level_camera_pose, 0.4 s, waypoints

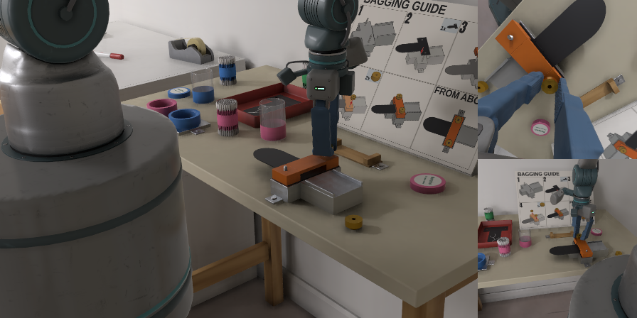R 133 448 1069, -1 100 0, 32 0 95, 26. Camera 514, -2 40 92, 100 6 0
R533612517499600500532500595026

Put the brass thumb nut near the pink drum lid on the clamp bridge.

R535612515500600500596500528016
